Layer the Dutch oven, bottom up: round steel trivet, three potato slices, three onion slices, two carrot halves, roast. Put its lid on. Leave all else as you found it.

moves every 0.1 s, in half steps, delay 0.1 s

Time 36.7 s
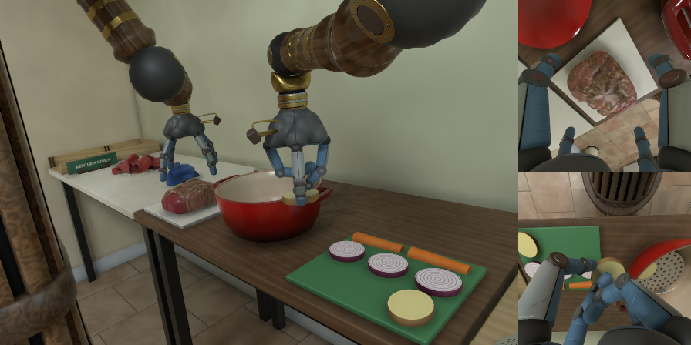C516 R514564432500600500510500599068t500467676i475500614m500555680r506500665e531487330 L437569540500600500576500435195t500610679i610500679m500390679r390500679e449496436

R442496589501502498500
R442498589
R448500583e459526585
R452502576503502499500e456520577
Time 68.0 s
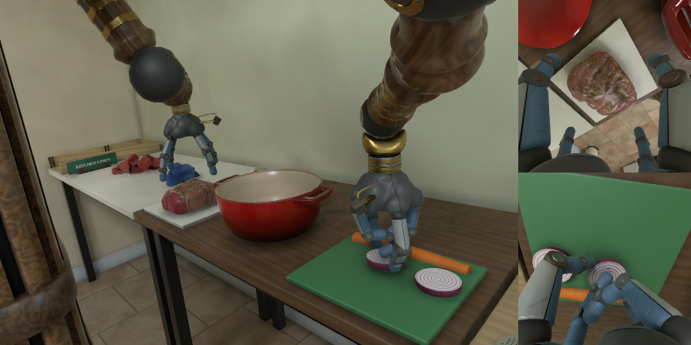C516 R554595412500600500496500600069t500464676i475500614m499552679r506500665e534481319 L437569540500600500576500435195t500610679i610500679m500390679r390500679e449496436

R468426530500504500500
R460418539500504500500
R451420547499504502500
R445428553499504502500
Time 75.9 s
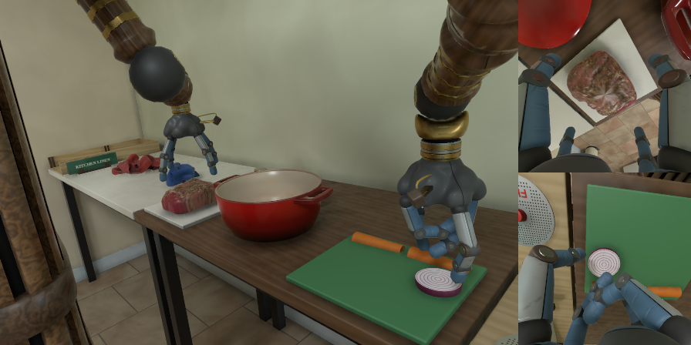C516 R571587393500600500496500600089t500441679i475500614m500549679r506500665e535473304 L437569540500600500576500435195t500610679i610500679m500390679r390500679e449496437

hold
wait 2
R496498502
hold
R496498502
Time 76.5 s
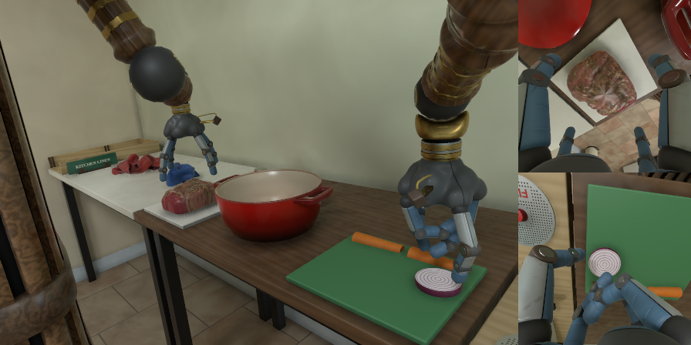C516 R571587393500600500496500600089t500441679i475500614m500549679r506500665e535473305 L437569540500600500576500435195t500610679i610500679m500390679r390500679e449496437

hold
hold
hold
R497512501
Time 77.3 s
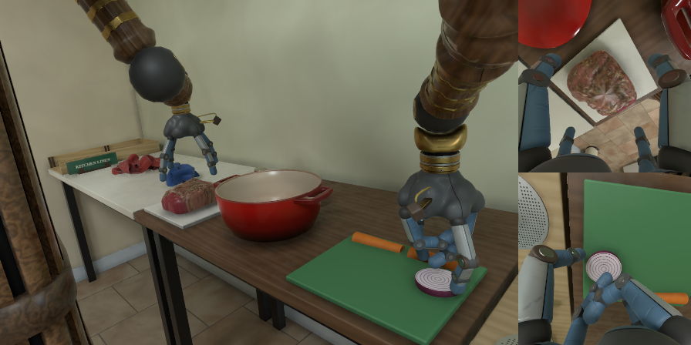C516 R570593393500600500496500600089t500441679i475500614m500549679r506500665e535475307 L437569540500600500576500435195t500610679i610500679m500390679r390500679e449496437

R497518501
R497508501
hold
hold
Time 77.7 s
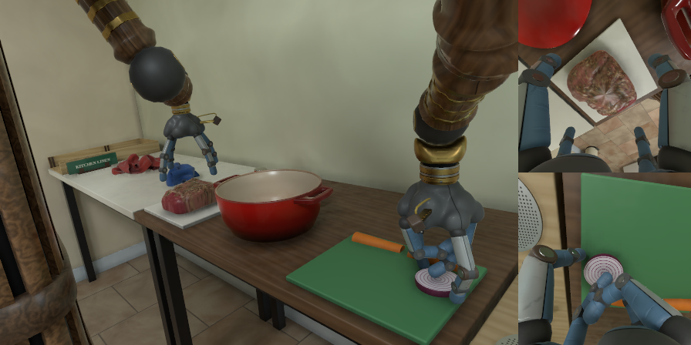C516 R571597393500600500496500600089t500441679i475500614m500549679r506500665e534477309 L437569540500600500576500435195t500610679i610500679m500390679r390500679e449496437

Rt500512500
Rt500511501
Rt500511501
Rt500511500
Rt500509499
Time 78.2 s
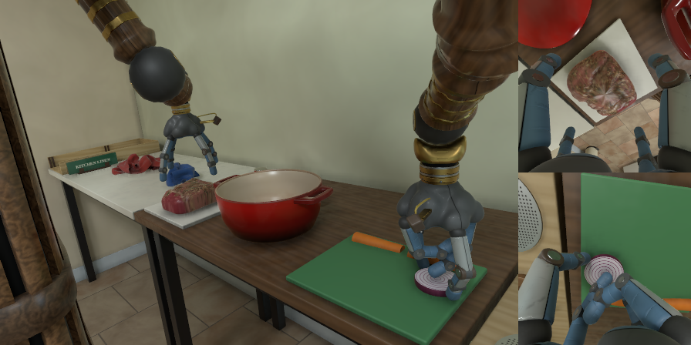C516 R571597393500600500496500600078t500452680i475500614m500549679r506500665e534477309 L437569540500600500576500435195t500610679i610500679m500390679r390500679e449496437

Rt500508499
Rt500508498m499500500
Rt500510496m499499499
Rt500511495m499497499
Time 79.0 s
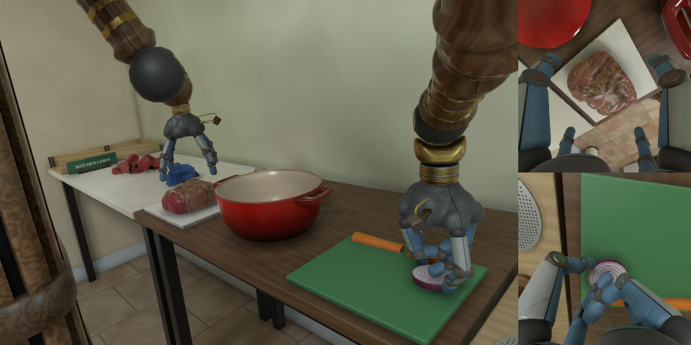C516 R570597393500600500496500600070t500465676i475500614m499554679r506500665e534477309 L437569540500600500576500435195t500610679i610500679m500390679r390500679e449496437

R495490504
R490478508
R483462520500496500500
R473450537500490500500
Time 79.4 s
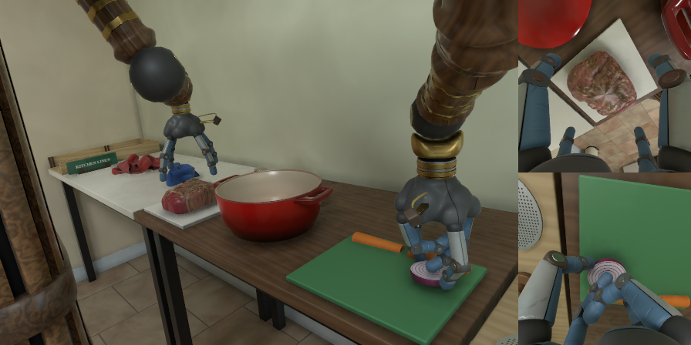C516 R569593396500600500495500600070t500463677i475500614m500552679r506500665e535476308 L437569540500600500576500435195t500610679i610500679m500390679r390500679e449496437

R464444553500486500500
R456440565500482500500
R451440571500478500500
R448442571499478502500
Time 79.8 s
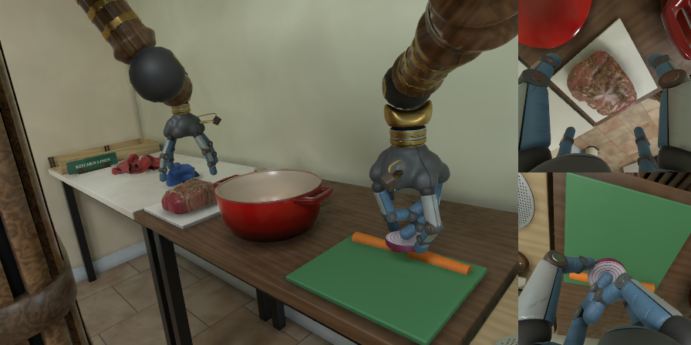C516 R561581407500600501483500599070t500463677i475500614m500552679r506500665e538474311 L437569540500600500576500435195t500610679i610500679m500390679r390500679e449496437

R447446573499478502500
R448450576500478500500e531492561
R445458579500478500500
R444462581500478500500
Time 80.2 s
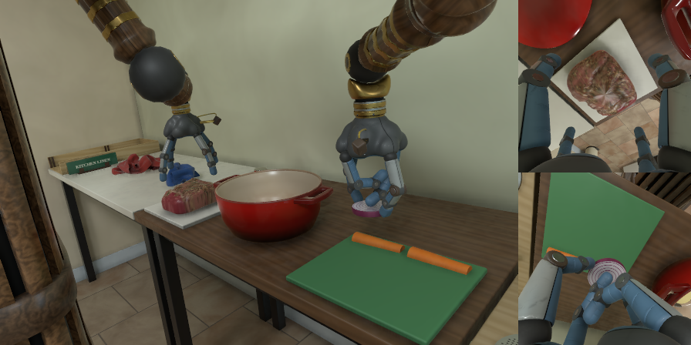C516 R550570424500600500467500594070t500463677i475500614m500552679r506500665e545472321 L437569540500600500576500435195t500610679i610500679m500390679r390500679e449496436

R442468582500478500500
R441474583500478500500
R440482585502478501500
R441488583502480501500
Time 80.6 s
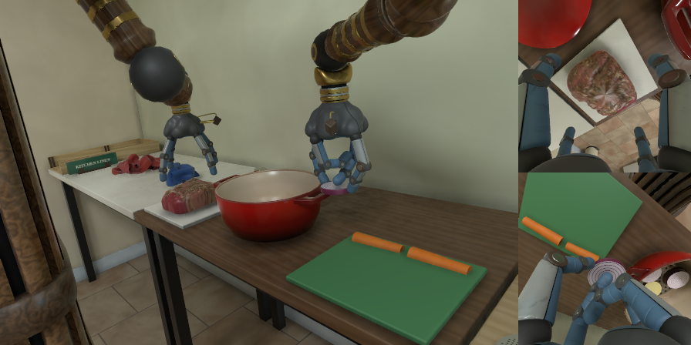C516 R537564442500600499451500587070t500463677i475500614m500552679r506500665e548473339 L437569540500600500576500435195t500610679i610500679m500390679r390500679e449496436

R440492585500480500500e502500594
R440496585501478498500e498496597
R442498584503478499500e490496594
R441500583502478501500e484498593
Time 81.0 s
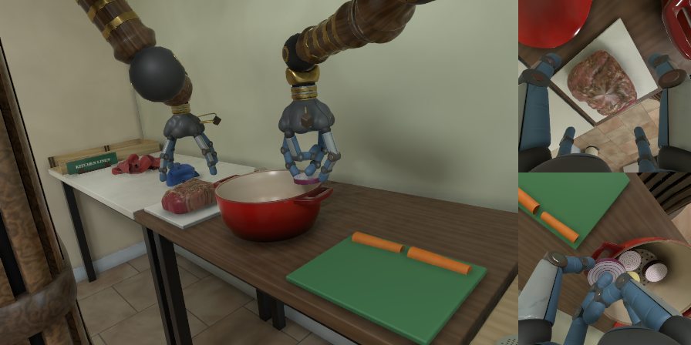C516 R524563462500600499437501578070t500463677i475500614m500552679r506500665e548473360 L437569540500600500576500435195t500610679i610500679m500390679r390500679e449496436

R441508583503478499500e478498594
R443522580503480499500e472498593
R449540574503480499500
R456556565503478499500
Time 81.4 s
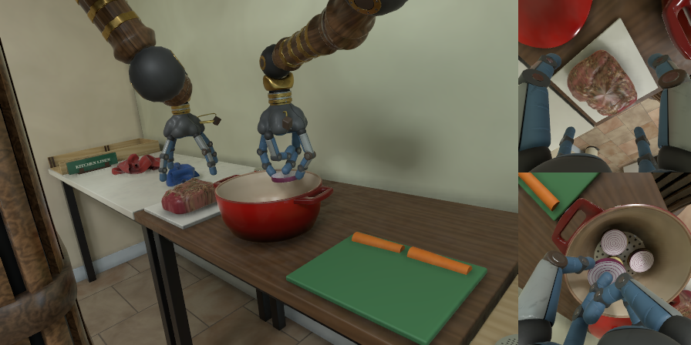C516 R511567480500600499425501566070t500463677i475500614m500552679r506500665e543472382 L437569540500600500576500435195t500610679i610500679m500390679r390500679e449495436

R467574548503478499500
R479584532503480499500
R488576516503488499500
R495560504
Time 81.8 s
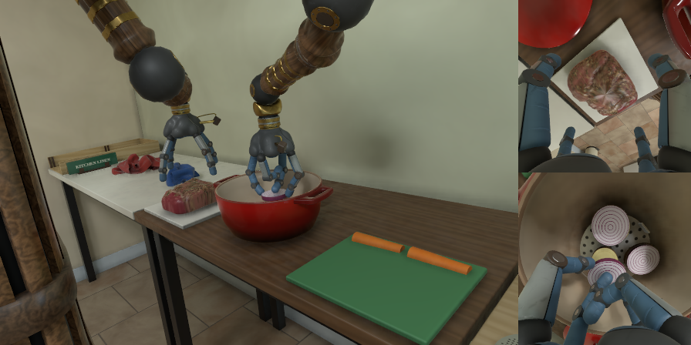C516 R504584491500600499416501554070t500463677i475500614m500552679r506500665e533475397 L437569540500600500576500435195t500610679i610500679m500390679r390500679e449495436

R501542498e484508507
R503526495
R502510497
R499502497502500501500
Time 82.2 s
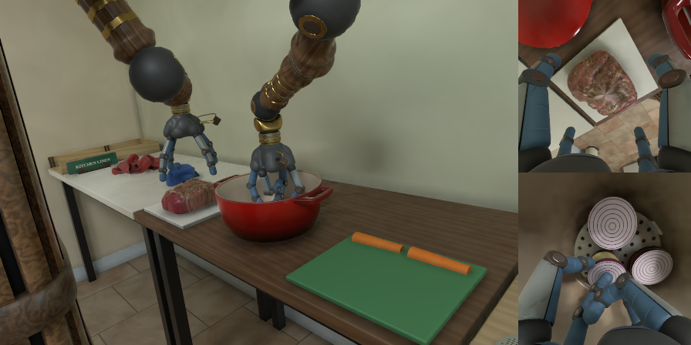C516 R504592491500600499415500553070t500463677i475500614m500552679r506500665e528477400 L437569540500600500576500435195t500610679i610500679m500390679r390500679e449496436

hold
hold
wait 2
R500498496
hold
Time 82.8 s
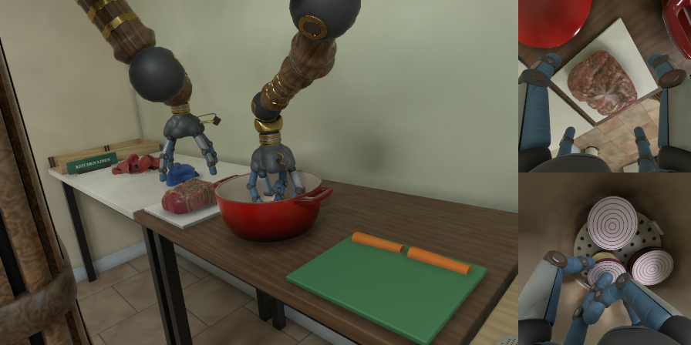C516 R504592491500600500415500553070t500463677i475500614m500552679r506500665e528477399 L437569540500600500576500435195t500610679i610500679m500390679r390500679e449496436

R500498496
hold
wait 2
Rt500489501m500512502
Rt500490500
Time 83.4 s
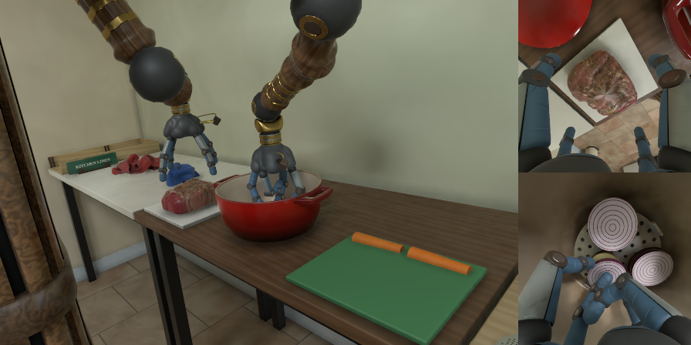C516 R504592491500600500415500553070t500463677i475500614m500552679r506500665e528478399 L437569540500600500576500435195t500610679i610500679m500390679r390500679e449496436

Rt500491499
Rt500487500m500512501
Rt500488501m500512500
Rt500490502m500511500
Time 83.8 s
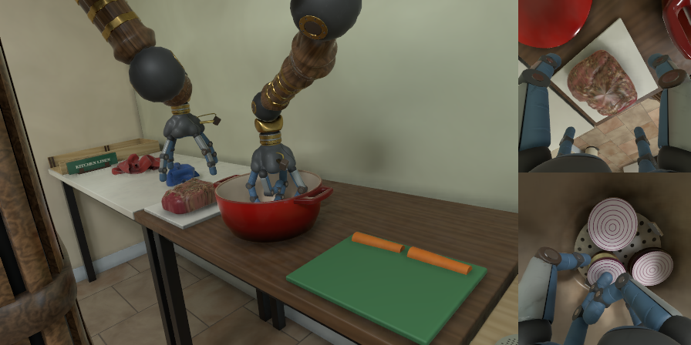C516 R504592491500600500415500553093t500451677i475500614m500564681r506500665e528477399 L437569540500600500576500435195t500610679i610500679m500390679r390500679e449496436

Rm500510499
Rm500509499
Rm500509499
Rm500508498
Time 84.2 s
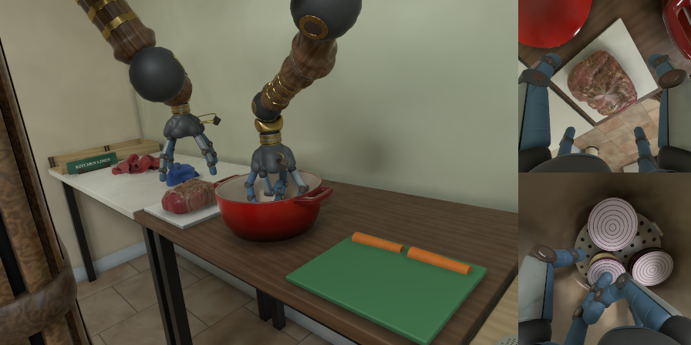C516 R504592491500600500415500553116t500441678i475500614m500577680r506500665e528477399 L437569540500600500576500435195t500610679i610500679m500390679r390500679e449496436

hold
Rt500499500
R499494497
R501478498
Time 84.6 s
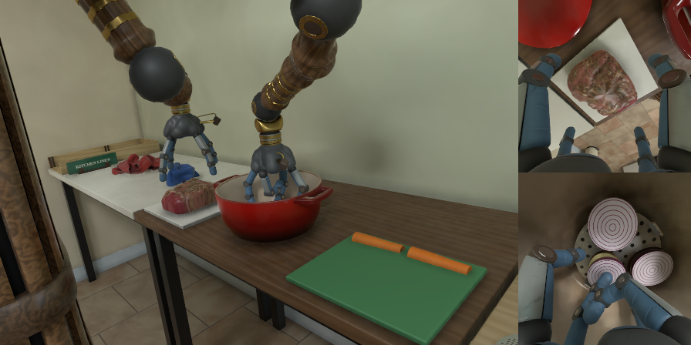C516 R504592491500600500415500553124t500441678i475500614m500584679r506500665e528477399 L437569540500600500576500435195t500610679i610500679m500390679r390500679e449496436

R502456497
R506430490500502500500
R513412482500504500500e545474476
R528408468500506500500e552472464
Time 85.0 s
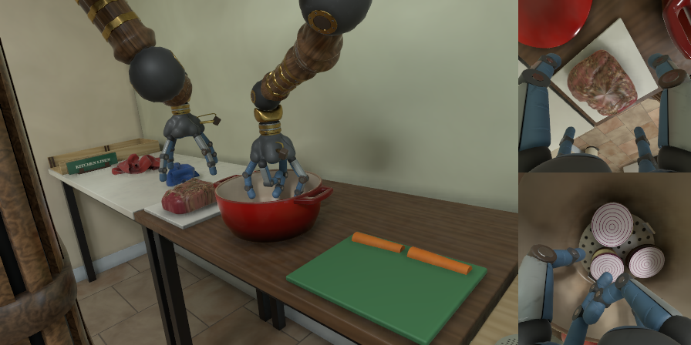C516 R505583490500600500416500554125t500440679i475500614m500584678r507500665e533476396 L437569540500600500576500435195t500610679i610500679m500390679r390500679e449496436

R539414454499508502500e551476449
R552432440497508501500e548480435
R563452430497508501500e544484426
R570472423499508502500e538488420
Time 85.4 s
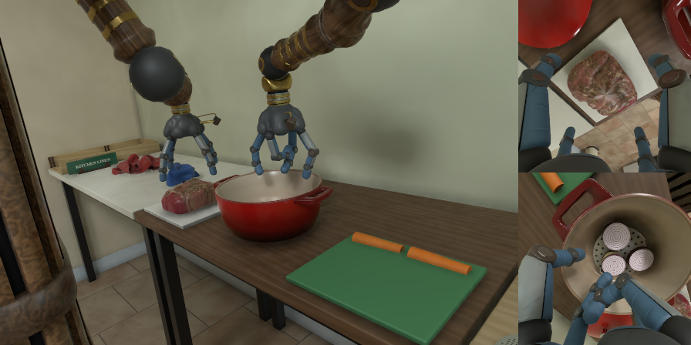C516 R514565481500600501419500558125t500440679i475500614m500584678r506500665e544470383 L437569540500600500576500435195t500610679i610500679m500390679r390500679e449495436

R572488419497508501500
R572496419497508501500
R572500419497508501500
R573504420498508499500e518486422
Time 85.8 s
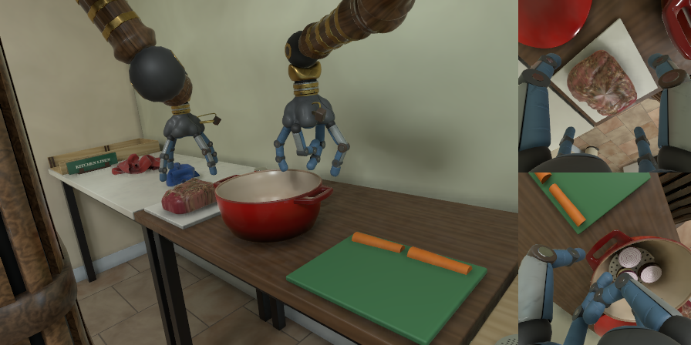C516 R530561464500600501422499563125t500440679i475500614m500584678r506500665e552468364 L437569540500600500576500435195t500610679i610500679m500390679r390500679e449495436

R571508421498506499500
R571512421500508500500
R570518423500508500500
R570524423498508499500
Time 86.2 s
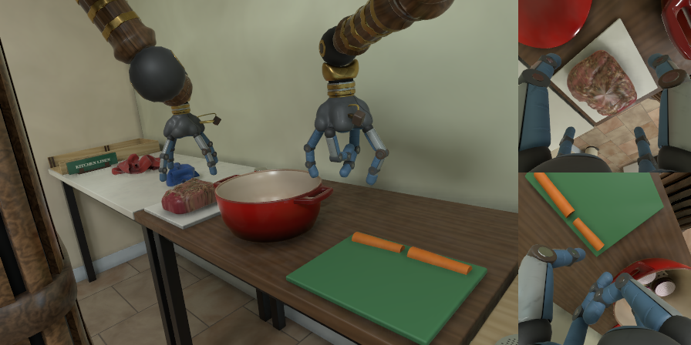C516 R546563446500600501426499568125t500440679i475500614m500584678r506500665e554466345 L437569540500600500576500435195t500610679i610500679m500390679r390500679e449495436

R568530426498508499500
R567536428498508499500e497492454
R564542429500508500500e496494460
R563546430500508500500
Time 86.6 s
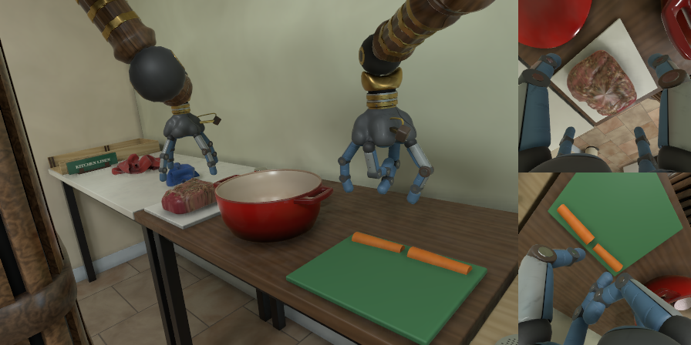C516 R562570429500600500431500572125t500440679i475500614m500584678r506500665e553465331 L437569540500600500576500435195t500610679i610500679m500390679r390500679e449495436

R560548431498506499500
R558548434498506499500
R554546441500508500500
R541534455501506498500
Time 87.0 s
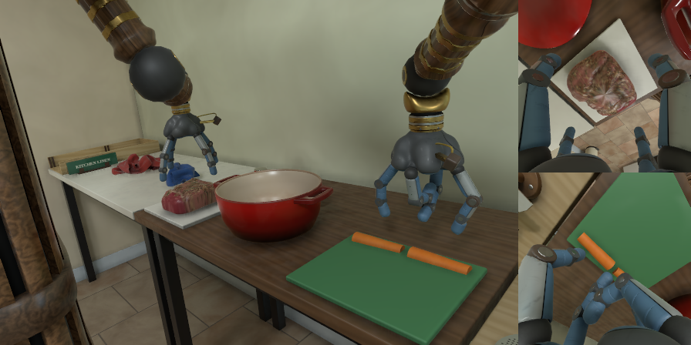C516 R577581414499600500434500575125t500440679i475500614m500584678r506500665e551466323 L437569540500600500576500435195t500610679i610500679m500390679r390500679e449495436

R526520469499504497500
R512508484
hold
hold
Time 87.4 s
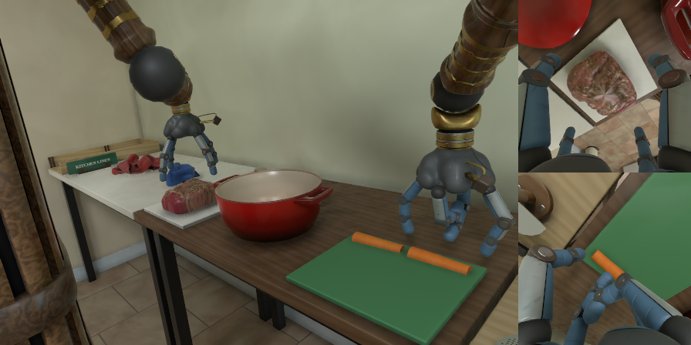C516 R584587406499600500437500578125t500440679i475500614m500584678r506500665e549467321 L437569540500600500576500435195t500610679i610500679m500390679r390500679e449495436

hold
R497498501
hold
R496498502
R495498504
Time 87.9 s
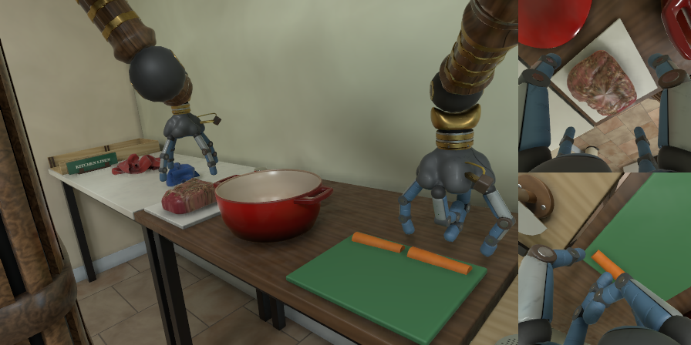C516 R584587407500600500437500578125t500440679i475500614m500584678r506500665e549467321 L437569540500600500576500435195t500610679i610500679m500390679r390500679e449495436

hold
hold
hold
R494512499
R491526499500498500500
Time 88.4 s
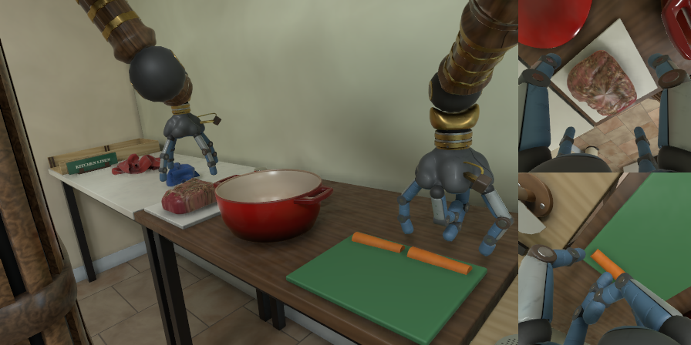C516 R583587407500600500437500578125t500440679i475500614m500584678r506500665e549467322 L437569540500600500576500435195t500610679i610500679m500390679r390500679e449495436

R492534502
R493534503
R496526502
R497518501e500504512
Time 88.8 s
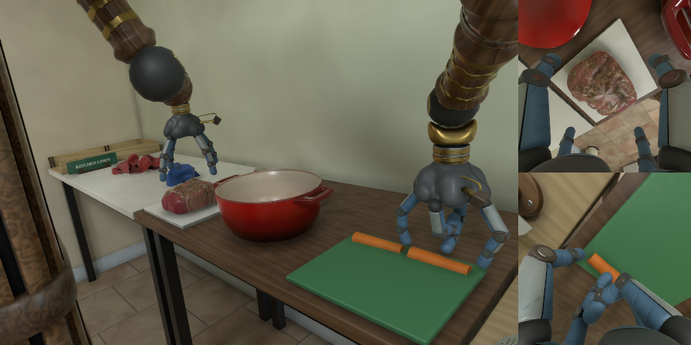C516 R582595407500600500436500577125t500440679i475500614m500584678r506500665e547470325 L437569540500600500576500435195t500610679i610500679m500390679r390500679e449495436

R496508500e502500508
hold
hold
hold
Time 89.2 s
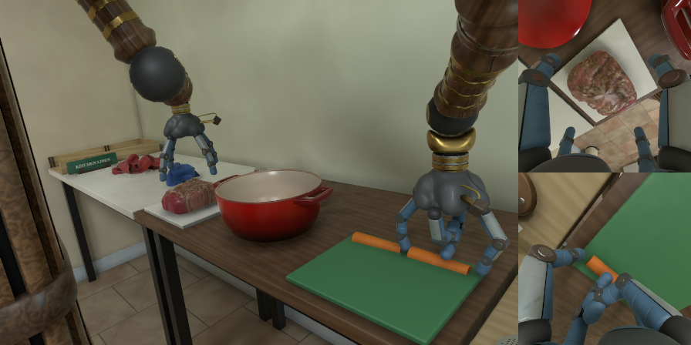C516 R582597407500600500436500577125t500440679i475500614m500584678r506500665e547471326 L437569540500600500576500435195t500610679i610500679m500390679r390500679e449496436

Rt500511501
hold
Rt500511501
Rt500510499
hold
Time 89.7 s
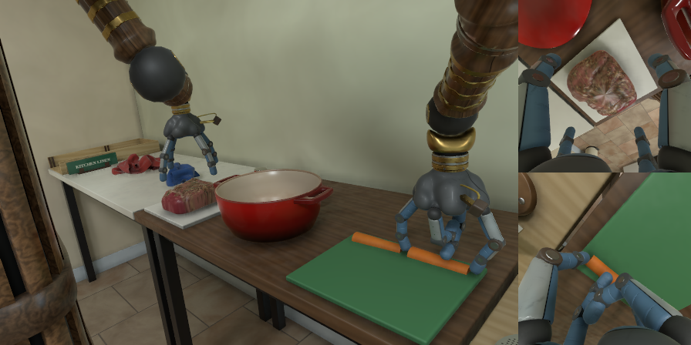C516 R582597407500600500436500577115t500450680i475500614m500584678r506500665e547471326 L437569540500600500576500435195t500610679i610500679m500390679r390500679e449496436

Rt500510499
Rt500512498m501498502
Rt500514497m501496502
Rt500513496m501492502
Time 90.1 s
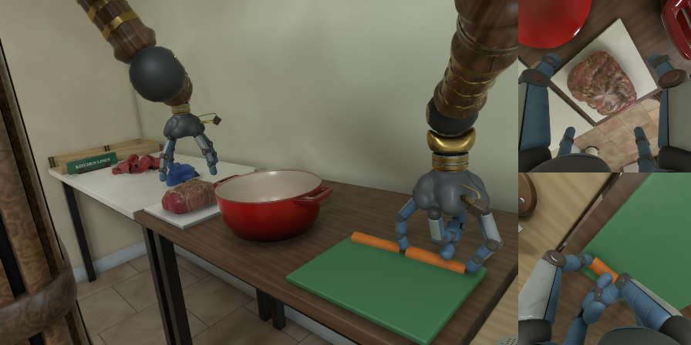C516 R582597407500600500436500577111t500458679i475500614m500589678r506500665e547471326 L437569540500600500576500435195t500610679i610500679m500390679r390500679e449496436

Rt500509495m501488501
Rt500504496
hold
hold
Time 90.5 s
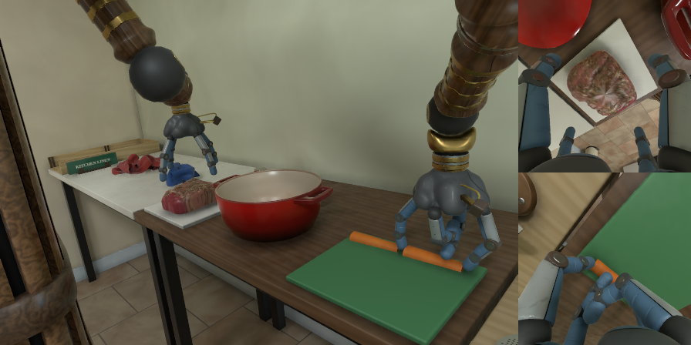C516 R582597407500600500436500577110t500462678i475500614m501591679r506500665e547471326 L437569540500600500576500435195t500610679i610500679m500390679r390500679e449496436

R495488501
R490476505501498498500
R478460517
R462446528500496500500
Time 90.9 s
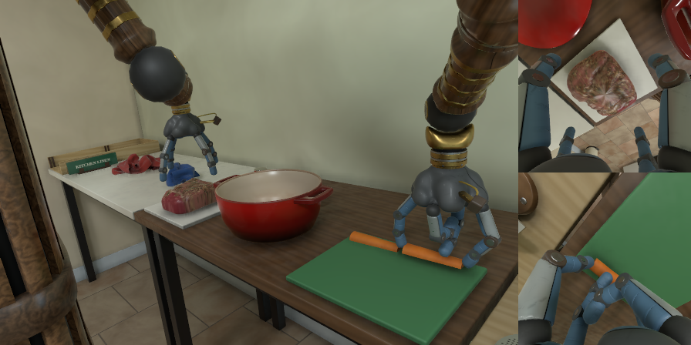C516 R582595408500600500436500577110t500460677i475500614m501590679r506500665e547470325 L437569540500600500576500435195t500610679i610500679m500390679r390500679e449496436

R449438539499494502500
R437434546499494502500
R431434552500492500500e516486516
R430436554500492500500e518486525
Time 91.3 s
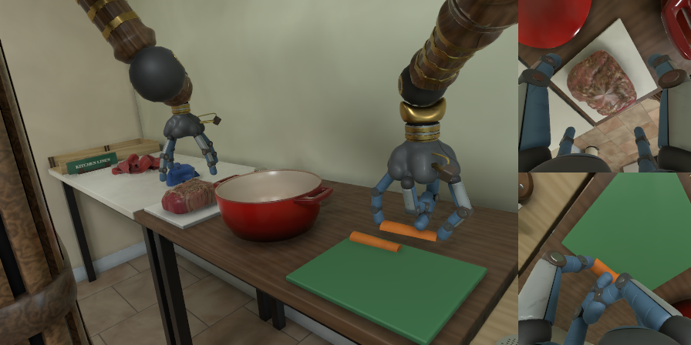C516 R571582416500600501433500574110t500460677i475500614m501590679r506500665e549467323 L437569540500600500576500435195t500610679i610500679m500390679r390500679e449496437

R428442555499492502500
R427448556499492502500
R423456559500492500500
R420462559500492500500
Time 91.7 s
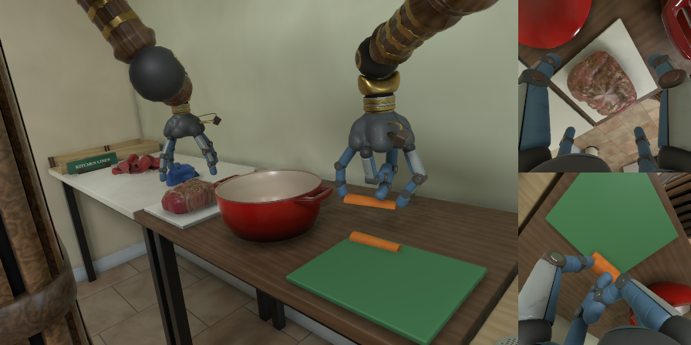C516 R555569428500600500429500570110t500460677i475500614m501590679r506500665e552465329 L437569540500600500576500435195t500610679i610500679m500390679r390500679e449495436

R419468561499492502500
R418474563499492502500
R415482563500492500500
R414488565502492501500
